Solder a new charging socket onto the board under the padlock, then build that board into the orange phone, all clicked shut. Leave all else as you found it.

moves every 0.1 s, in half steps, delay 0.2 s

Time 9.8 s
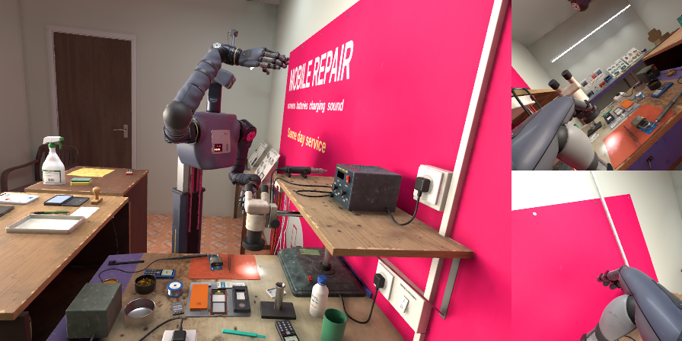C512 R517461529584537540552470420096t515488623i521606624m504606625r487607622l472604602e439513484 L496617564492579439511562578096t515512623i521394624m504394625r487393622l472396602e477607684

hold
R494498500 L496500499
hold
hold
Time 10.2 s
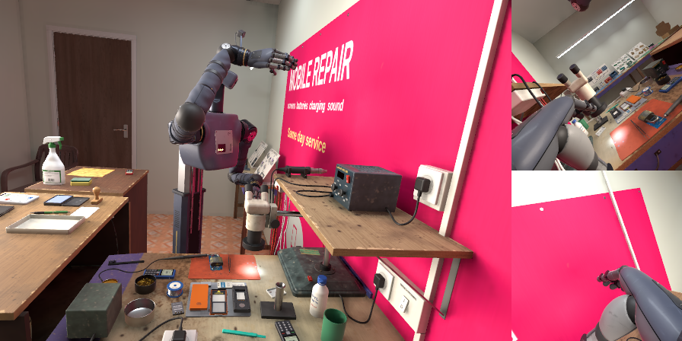C512 R520461531582537543554470422096t515488623i521606624m504606625r487607622l472604602e444513482 L499617564494579439508562578096t515512623i521394624m504394625r487393622l472396602e476607684

hold
hold
hold
hold
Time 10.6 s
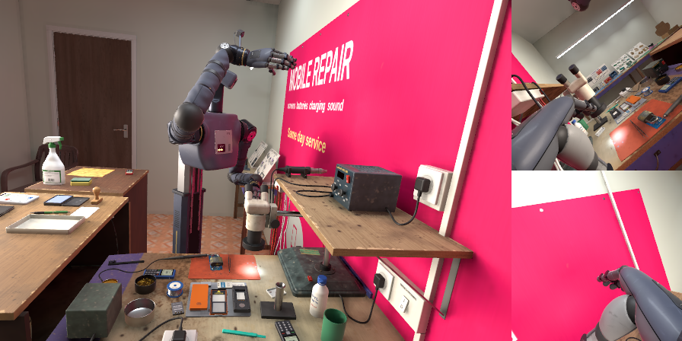C512 R520461530582537543554470422096t515488623i521606624m504606625r487607622l472604602e444513482 L499617564494579439508562578096t515512623i521394624m504394625r487393622l472396602e476607684

hold
hold
hold
R501500503502498501500
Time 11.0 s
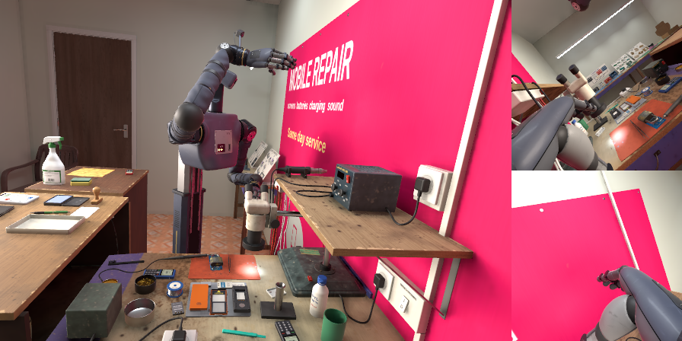C512 R520461530582537543554470422096t515488623i521606624m504606625r487607622l472604602e444513482 L498617564494579439508562578096t515512623i521394624m504394625r487393622l472396602e476607684

R501502509508494501500e498502499
R506504515516490501500e499506497
R507506522523486501500e495506496
R507508528531480502500e493510496
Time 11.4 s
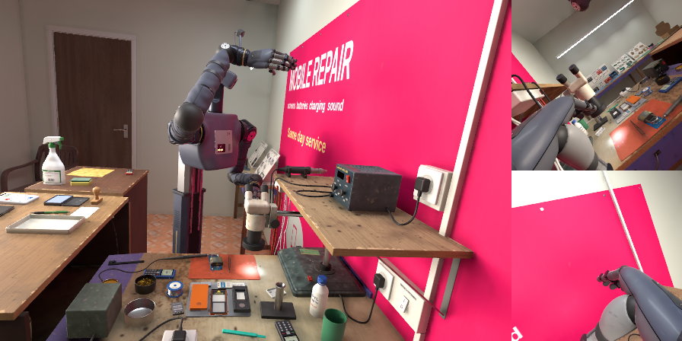C512 R521461532580535548558475422096t515488623i521606624m504606625r487607622l472604602e444514482 L498617564494579439508562578096t515512623i521394624m504394625r487393622l472396602e476607684

R506508534541476503500e493512496
R505506535552472507500e491512495
R502504539560468510500e489514494
R498498537570466513500e489516494
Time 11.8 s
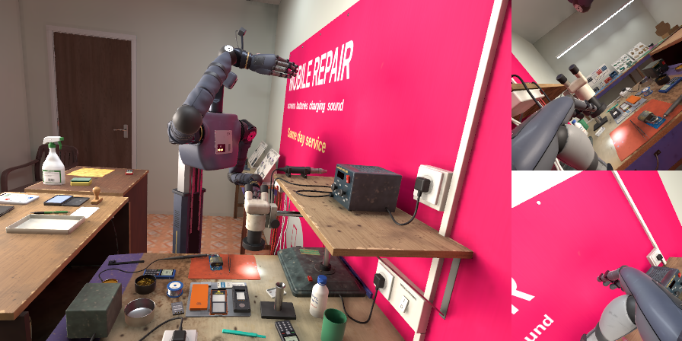C512 R522462540569519570571500430096t515488623i521606624m504606625r487607622l472604602e443516481 L499617564494579439508562578096t515512623i521394624m504394625r487393622l472396602e476607684

R495492534578464518500e485516493
R491486527589464524500e484518492
R488478517598462529500e485522493
R489470501607462534500e485524493
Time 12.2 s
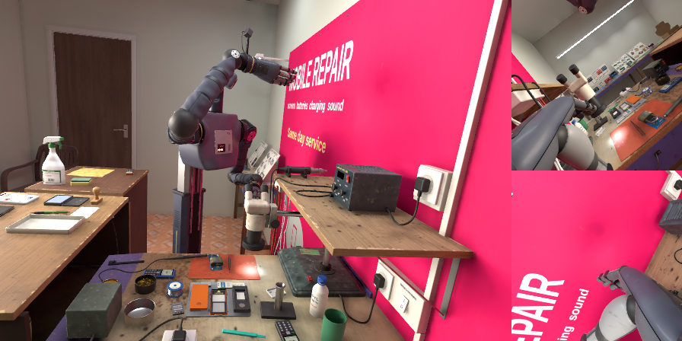C512 R520459549549479585582543463096t515488623i521606624m504606625r487607622l472604602e440519480 L499617564494579439508562578096t515512623i521394624m504394625r487393622l472396602e476607684

R493462483614462538500e484526492
R500462462621460543500e481522494
R508464439626458547500e479526493
R515470418629458548500e483528494
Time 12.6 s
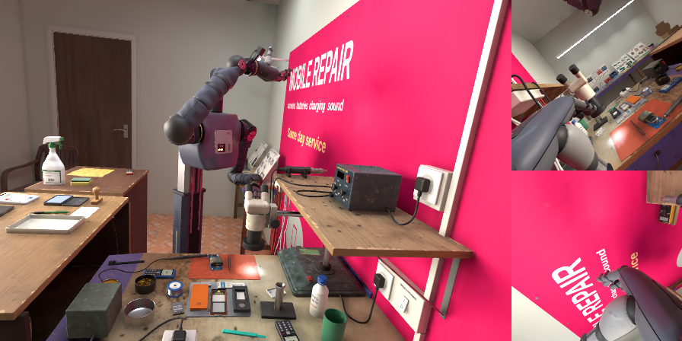C512 R518450544541428556566566536096t515488623i521606624m504606625r487607622l472604602e436524478 L499617564494579439508562578096t515512623i521394624m504394625r487393622l472396602e476607684

R524482398633458549500e480524495
R533498383638460549500e480526495
R540520370638462547500e480526495
R542540362640462541500e479526495
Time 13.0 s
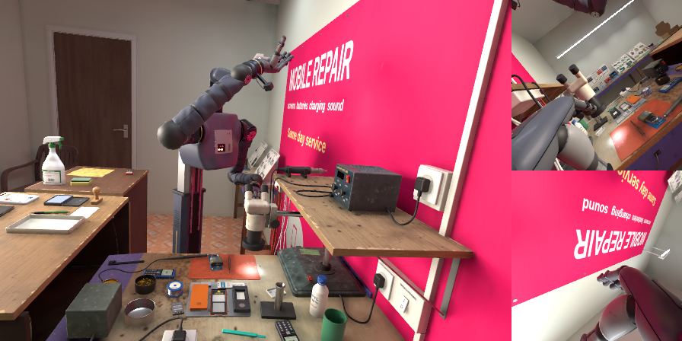C512 R524445520564424491527511596096t515488623i521606624m504606625r487607622l472604602e431529477 L498617564494579439508562578096t515512623i521394624m504394625r487393622l472396602e476607684

R544564359642466537500
R544588363641472533500
R537604371638480528500e475516498
R530620381635486525500e477512499
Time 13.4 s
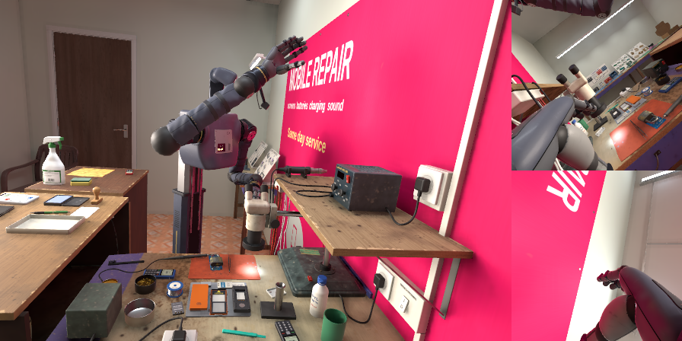C512 R535460489587480456513423562096t515488623i521606624m504606625r487607622l472604602e427535476 L498617564494579439508562578096t515512623i521394624m504394625r487393622l472396602e476606684

R519630394630494521500e479514499
R511638411623502518500e481512500
R500638424613510515500e477510501
R491636440603514514500e483508501
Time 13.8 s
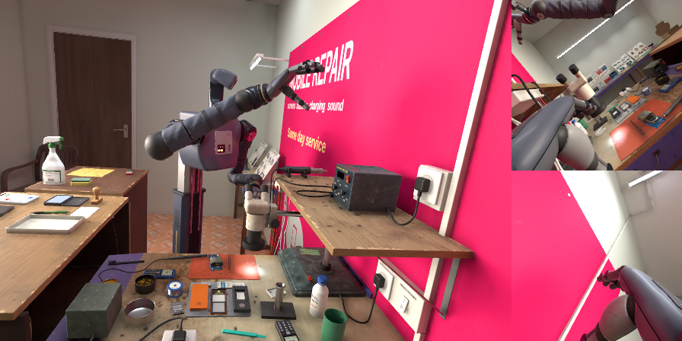C512 R540490466589534470526408472096t515488623i521606624m504606625r487607622l472604602e422538476 L499617564494579439508562578096t515512623i521394624m504394625r487393622l472396602e476607684

R484630454595518513500e483510501
R480620466584522514500e489510501
R476604477571522514500e491506501
R475592485559520512500e489502501
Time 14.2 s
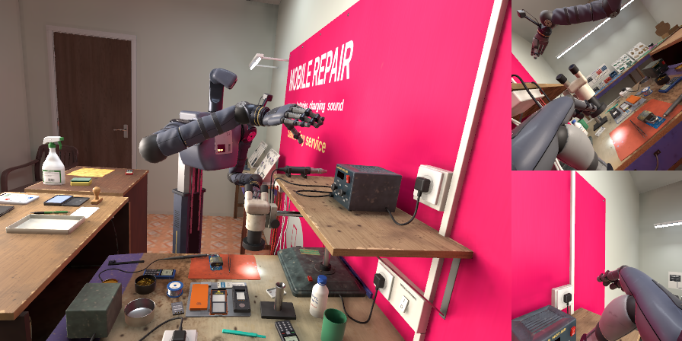C512 R536520456582557493525453415096t515488623i521606624m504606625r487607622l472604602e418540476 L499617564494579439508562578096t515512623i521394624m504394625r487393622l472396602e476607684

R477576492549518510500e489502501
R479560495539516509500e496502501
R484544497529512508500e496502501
R490530499519508506500
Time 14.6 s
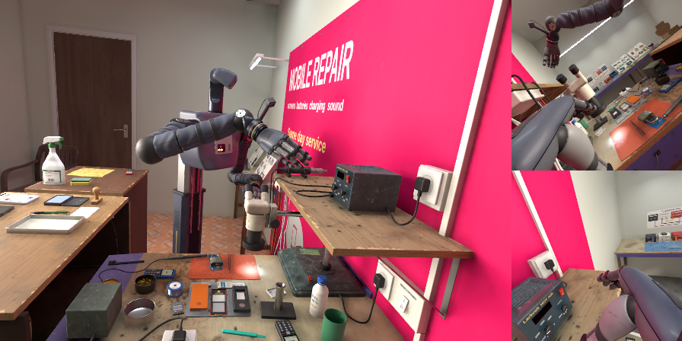C512 R531537454578563506514491401096t515488623i521606624m504606625r487607622l472604602e415541477 L499617564494579439508562578096t515512623i521394624m504394625r487393622l472396602e476607684

R494514500
R497504501502502501500
hold
hold
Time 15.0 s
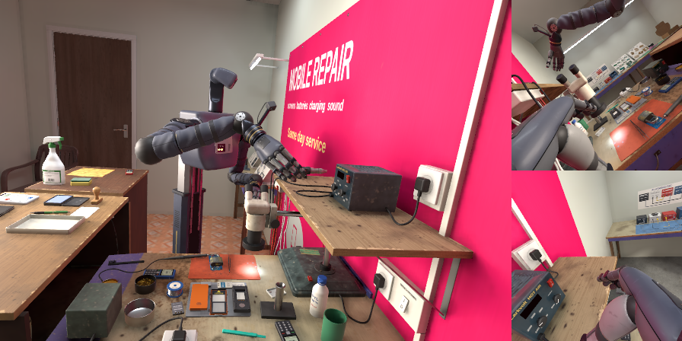C512 R530542454576564508510500401096t515488623i521606624m504606625r487607622l472604602e415542477 L499617564494579439508562578096t515512623i521394624m504394625r487393622l472396602e476607684

hold
Rm500499500
R500498500i498500500m500488501r500493501l500499501
Ri496500500m500457488r500467498l502482507
Ri495500500m501442464r502438474l505451500
Rm502455454r502445453l507437474
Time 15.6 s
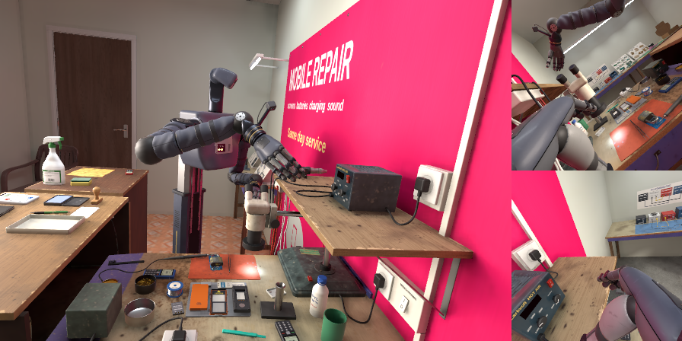C512 R530542454576564508510500401094t515488623i519606624m504590625r487596623l472600604e415542477 L499617564494579439508562578096t515512623i521394624m504394625r487393622l472396602e476607684

Ri498500500m502479465r503468452l505456454
Rm501495485l503483458
Rm501498493r500499491l500499480
Rm500500495r500500497l501500496
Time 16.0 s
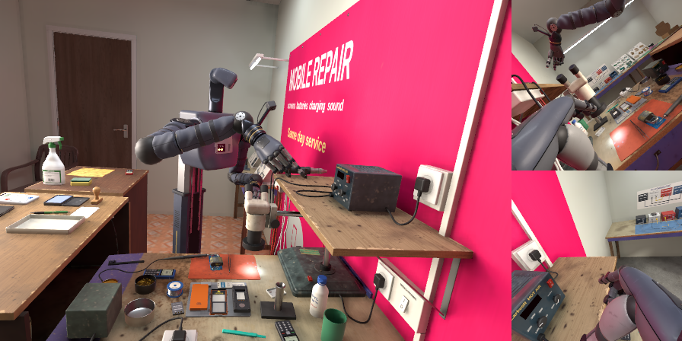C512 R530542454576564508510500401071t515488623i516605624m506544579r490539572l478538566e415542477 L499617564494579439508562578096t515512623i521394624m504394625r487393622l472396602e476607684

R509500499501498498500t500507501i500493501r500501495l500501498
R528502497504496493500t500512501i500489501
R554506495506496487500t500513501i500488501
R578508493511494480500t500513500i500487500
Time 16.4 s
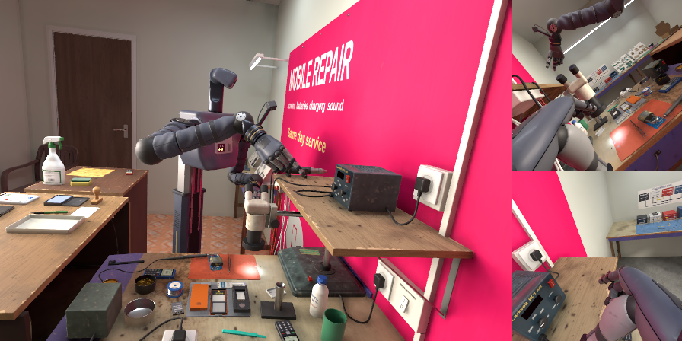C512 R532542454578562510512501401062t515494624i516598625m506544574r490540567l478539560e417542477 L498617564494579439508562578096t515512623i521394624m504394625r487393622l472396602e476607684

R590506490512492477500t500513500i500486500
R592508489510490476500t500513500i500487500l501500500e567518508
R583506492509492480500t500513500i500487500e562514510
R566504499506496487500t500511500i500495500e551508511
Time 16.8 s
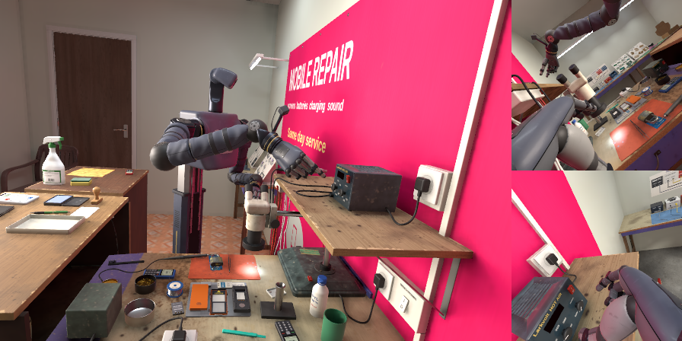C512 R551543452585548519518507402037t515510624i516582625m506544574r490540566l478539560e430547478 L499617564494579439508562578096t515512623i521394624m504394625r487393622l472396602e476607684

R548502501503500492500i500495500
R535502503t500501500i500497500
R522500503t500498500i499500500
Rt500505499i500494499m500500499l500500499
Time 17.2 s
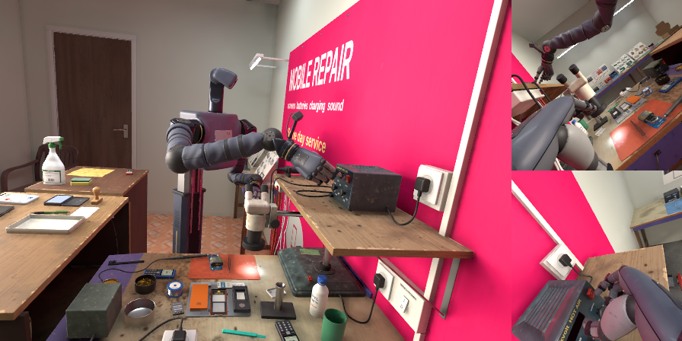C512 R562543452588542522520509402023t515520624i515574625m506544574r490540566l479539560e440548480 L499617564494579439508562578096t515512623i521394624m504394625r487393622l472396602e476607684

Rt501516497i502485497m500500497r500500497l500500497
R508502503t502526493i503475493
Rt500497501i500504501m500500501r500500501l500500501
R491500501i498513503l500500502
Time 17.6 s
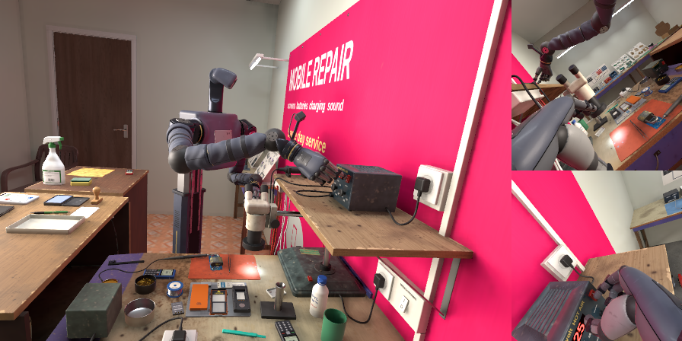C512 R564543452588542522520508402003t516533622i517560622m506544572r490540564l479539557e441548480 L499617564494579439508562578096t515512623i521394624m504394625r487393622l472396602e476607684

R469500498r500500502
R461504497494500500500i499510502m500500501
R473512506481500500500i500503501
R488516517471500499500i500501500
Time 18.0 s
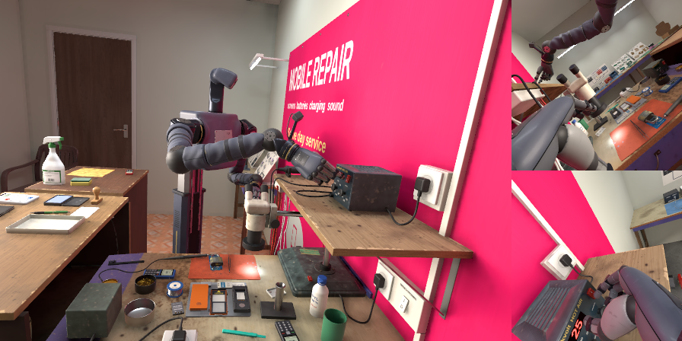C512 R559544452588543521520506402020t515522624i515572625m506544574r490540566l478539559e437549479 L499617564494579439508562578096t515512623i521394624m504394625r487393622l472396602e476607684

R497518522467500497500t500499500i500499500
R501518523467500497500
R501518523467500497500
R499518521467500497500
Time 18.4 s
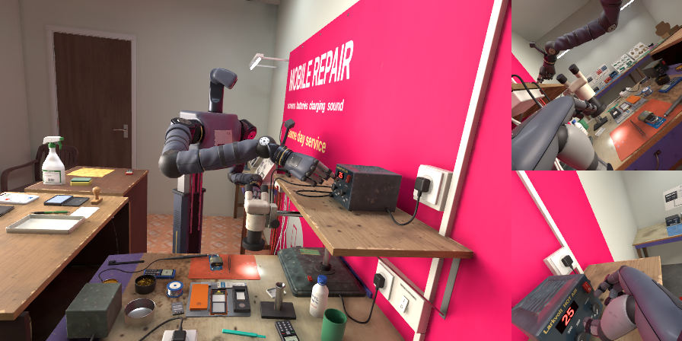C512 R557548456589545511520483403022t515521624i515573626m506543574r490540566l478539559e433554480 L499617564494579439508562578096t515512623i521394624m504394625r487393622l472396602e476607684

R499520521467500497500
R501520522467500497500
R501520523466500495500e495528509
R501520522466500495500e494530511
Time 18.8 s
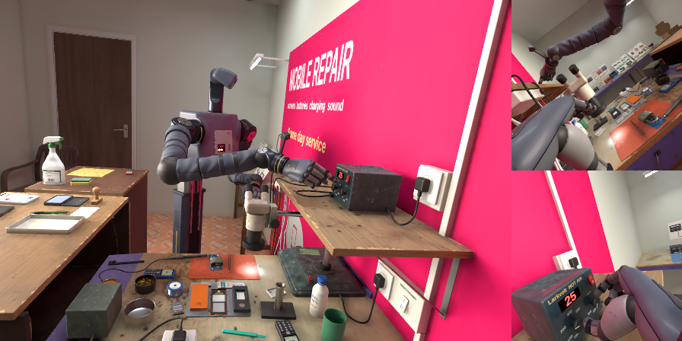C512 R557552460589545499520460411022t515521624i515573626m506543574r490540566l478539559e432560482 L499617564494579439508562578096t515512623i521394624m504394625r487393622l472396602e476607684

R499518521467500497500
R504516518471500499500
R516514516480500497500
R526508511488500498500
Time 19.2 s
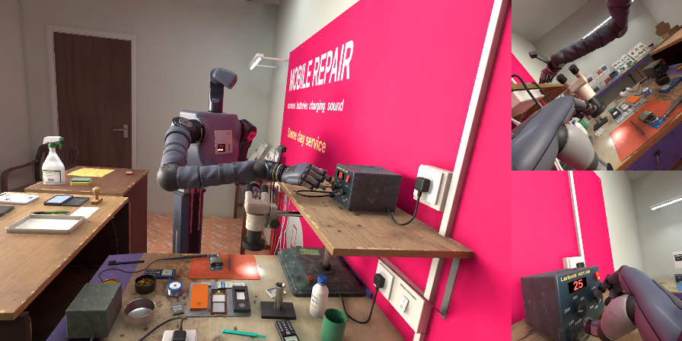C512 R558555464590541489519439423022t515521624i515573626m506543574r490540566l478539559e431566484 L499617564494579439508562578096t515512623i521394624m504394625r487393622l472396602e476607684

R530502506
R522500503
R510500501
hold
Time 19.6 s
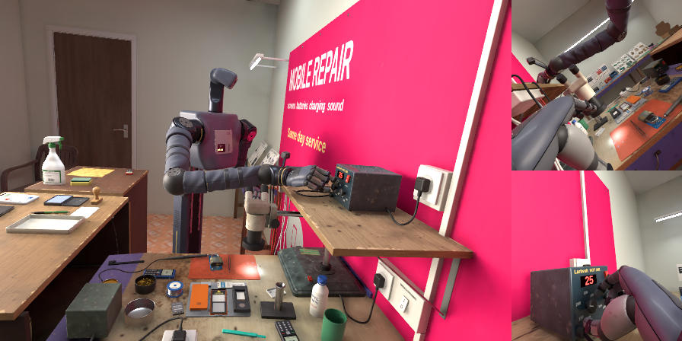C512 R563557465591540486518434427022t515521624i515572626m506543574r490540566l478539559e436569486 L499617564494579439508562578096t515512623i521394624m504394625r487393622l472396602e476607684

hold
Rt500505500i500494500
hold
Rt500505500i500494500
Rt500505500i500494500
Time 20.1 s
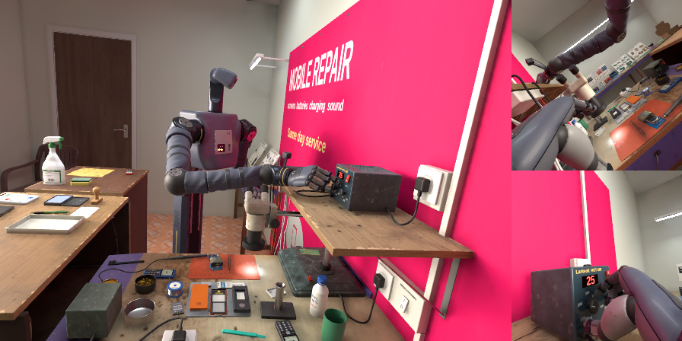C512 R563556465591540486518435427018t515523624i515570626m506543574r490540566l478539559e436569486 L498617564494579439508562578096t515512623i521394624m504394625r487393622l472396602e476607684

Ri500494500
Rt500504500i501493500
Rt499504500i500498500
Rt500503499i501494498
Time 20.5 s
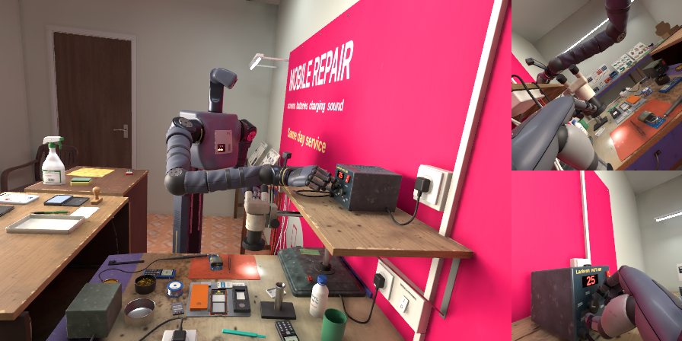C512 R563557465591540487518435427010t515528625i515564626m506543574r490540566l478539559e436569486 L499617564494579439508562578096t515512623i521394624m504394625r487393622l472396602e476607684

Rt500507498i501490497m500500498r500501498l501500498
Rt501509497i502488496m500500497r500500497
Rt500506498i501493498l501500497
Rt500504499i501494499m500500497r500500497
Rm500500497r500500497l500500498
Rm500500497l500500498
Ri501494498m500500497r500501498l500501498
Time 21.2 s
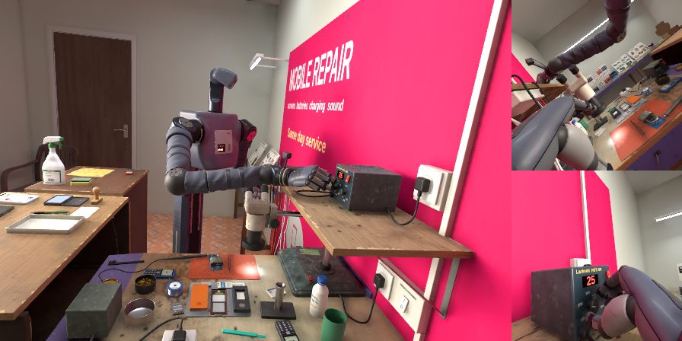C512 R563557465591540487518435427009t515529624i515563626m506544570r490540562l479540556e436569486 L499617564494579439508562578096t515512623i521394624m504394625r487393622l472396602e476607684

R502500501502502501500
R500500500509504503500
R498498499519506506500
R499498497527510509500
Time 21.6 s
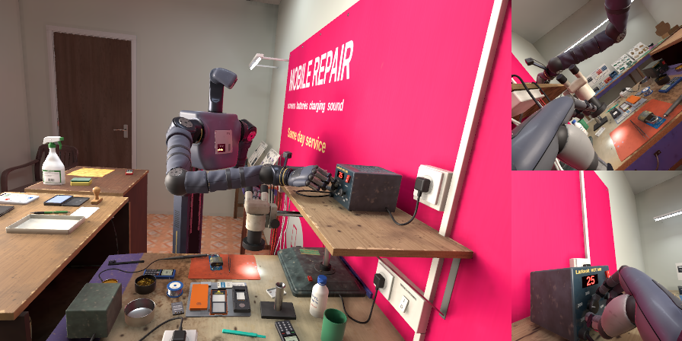C512 R563556465590541487517437424009t515529624i516563626m506544567r490541560l478541554e437568486 L499617564494579439508562578096t515512623i521394624m504394625r487393622l472396602e476607684

R497496497533510509500e513474492
R497498497535510510500t501505499i500495499
R497498497535510510500t502506499i500494499
R497496497535508510500t502507498i501493498m500500499r500501499l500500499
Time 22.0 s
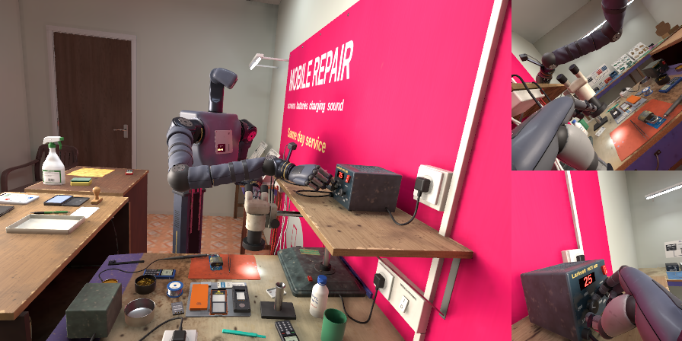C512 R563556465586549491515457411009t515529624i516563626m506544567r490541560l478541554e440564485 L499617564494579439508562578096t515512623i521394624m504394625r487393622l472396602e476607684

R497498497537506510500t502508498i501491497m500501498r500501498
R497498495537506508500t501508498i501489497m500501497l500501498
R497498495536506506500t501509498i501488497r500501498
R497498497536506506500t501510497i501487496m500500498r500501498l500501498e513482498
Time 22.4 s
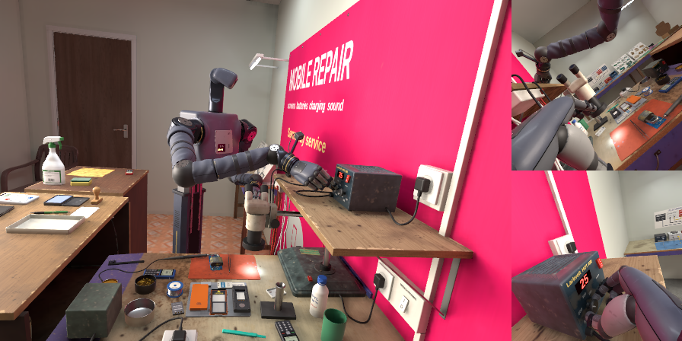C512 R563556465583556501513484402009t516530624i516563626m506545565r490542558l478541553e444560484 L499617564494579439508562578096t515512623i521394624m504394625r487393622l472396602e476607684

R496498494537506504500
R496500494537506504500i502487496m500500499
R495500496537508502500
R495500496538508500500
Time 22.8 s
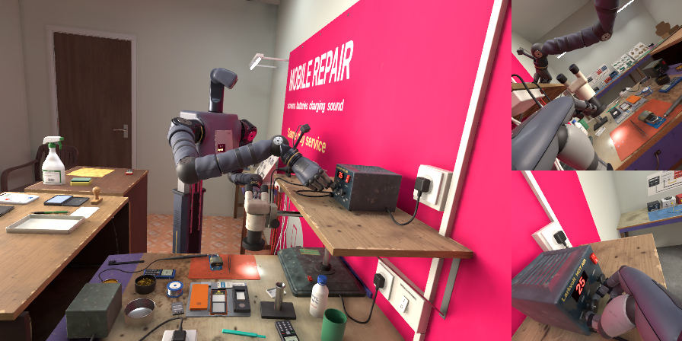C512 R563556465581557514509511401008t516530624i515563626m507545563r490543556l478542551e447557485 L499617564494579439508562578096t515512623i521394624m504394625r487393622l472396602e476607684

R495500496538508500500
R493500496536508500500
R493500496536508500500
R493500496537510498500
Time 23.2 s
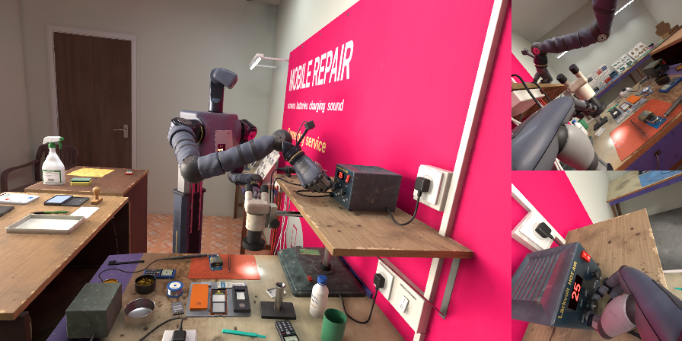C512 R563556465582551525504538408008t516530624i516563626m507545563r490543556l478542551e450557485 L499617564494579439508562578096t515512623i521394624m504394625r487393622l472396602e476607684

R493502496537510498500
R492502497535512495500e504498499
R492502497535514495500
R492502497535514497500
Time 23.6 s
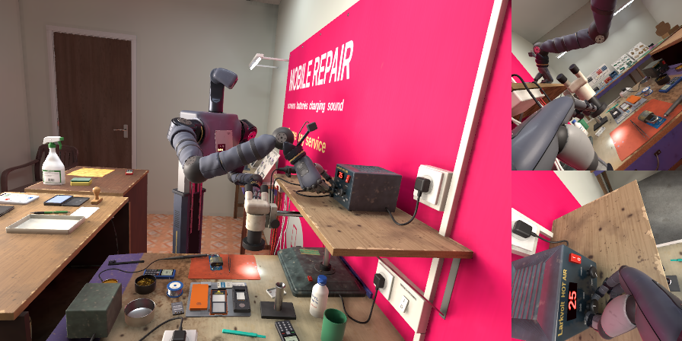C512 R563557465585542532500562421008t515531624i516563626m507545563r490543556l478542551e452557486 L499617564494579439508562578096t515512623i521394624m504394625r487393622l472396602e476607684

R494502498535514497500
R494502500535516495500
R494502500533518496500t503510498
R494502500533518496500
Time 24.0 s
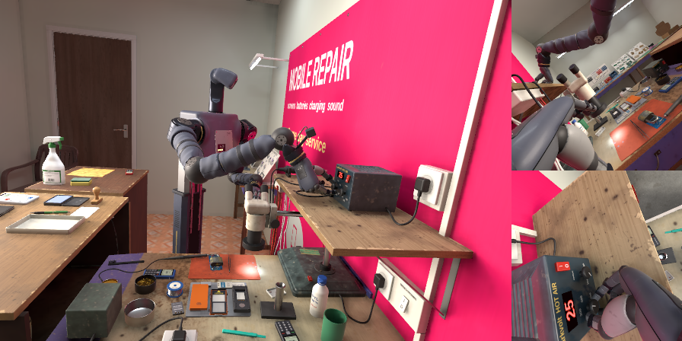C512 R563557465590530533495580441008t515530624i516563626m507545563r490543556l478542551e453558487 L499617564494579439508562578096t515512623i521394624m504394625r487393622l472396602e476607684

R494502500533520496500
R495500503532520498500
R496500501532520498500
R496500501530520498500
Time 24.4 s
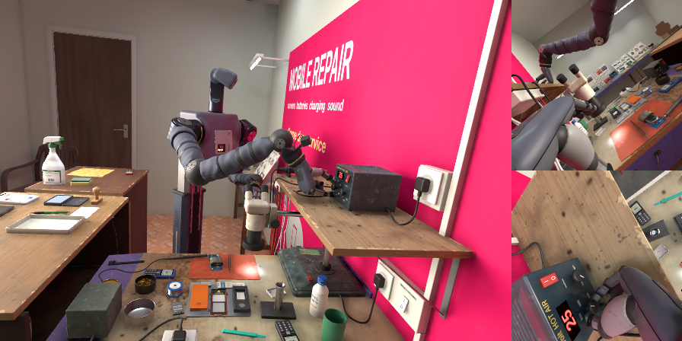C512 R563557465594521527490592463009t516530624i516563626m507545563r490543556l478542551e454560488 L499617564494579439508562578096t515512623i521394624m504394625r487393622l472396602e476607684

R496500501526518498500t502509498i501489497r499501499
R497500501519514500500t502510497i501488496
R497498501513510500500
Rt501507498i501491497
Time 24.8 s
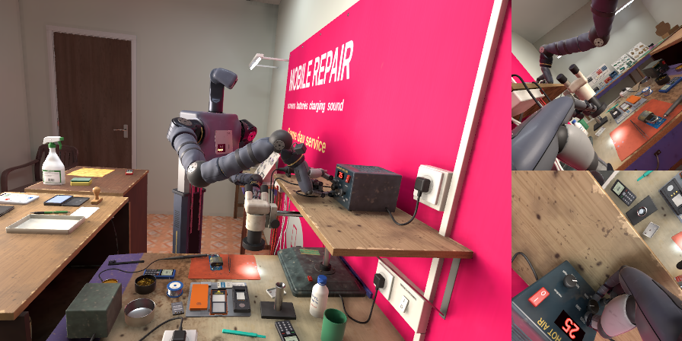C512 R563557465597516518487598483009t517529624i515563626m507545563r490543556l478542551e455561489 L499617564494579439508562578096t515512623i521394624m504394625r487393622l472396602e476607684

Rt501506499i501492498r500500501
R496498499t500505499i501493498m500500501l501500501
Rt500504499i501494498m500500502r500499502l501499502
Rt500505499i501493498
Ri501494499
Rt500502500i500498500m500500499r500500499l500500499
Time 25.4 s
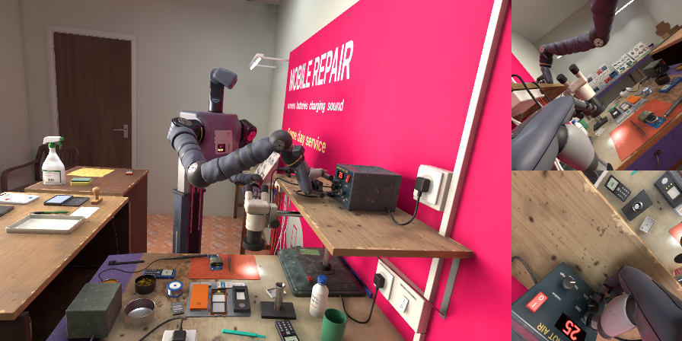C512 R563557465597515517487598485010t517529624i515564626m507545565r490542558l478541553e455562489 L499617564494579439508562578096t515512623i521394624m504394625r487393622l472396602e476607684

Rt500499500i500501500r500501499l500501499
Rt500498500i500502500
Rt500497500i500503500
Rt500496500i500504500
Rt500494500i500507500m500499504r500498503l501498502
Rt499495500m500500504r500499503l500499503
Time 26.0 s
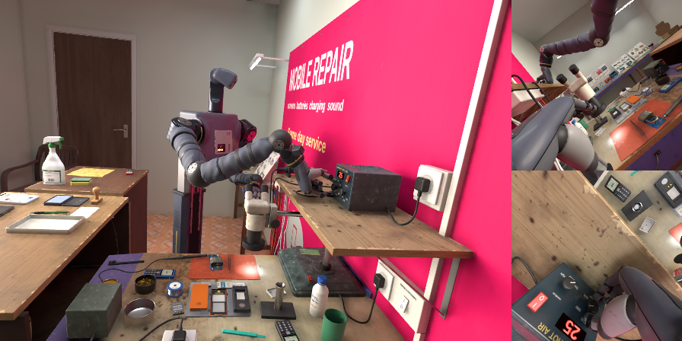C512 R562557465597515517487598485014t516527625i515566626m507545564r490543557l478542552e455562489 L499617564494579439508562578096t515512623i521394624m504394625r487393622l472396602e476607684

Rm500500506r500497504l501498505
Rm500500506r500497504
Rm500500505r500498504l500500503
Rm500499504r500500502l500500502
